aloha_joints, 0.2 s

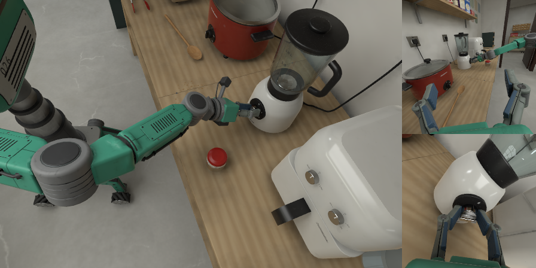R joints 99 23 64 72 29 29 55, 812 -148 89, 90 23 -38, 41 -77 49, 33. L joints 129 102 70 138 121 24 -14, 410 322 279, 68 -73 -7, -72 -68 14, 116. Torso joints 236. Base. Camera 583 -573 740, 8 46 -88, 100 -5 7
[2.255, 1.783, 1.218, 2.402, 2.108, 0.412, -0.237, 1.00, 1.732, 0.404, 1.124, 1.262, 0.501, 0.499, 0.968, 0.28, 0.236, 0.000, 0.000, 0.000]

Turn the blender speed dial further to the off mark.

[2.255, 1.783, 1.218, 2.403, 2.108, 0.413, -0.236, 1.00, 1.733, 0.406, 1.125, 1.266, 0.500, 0.500, 0.969, 0.15, 0.236, 0.000, 0.000, 0.000]
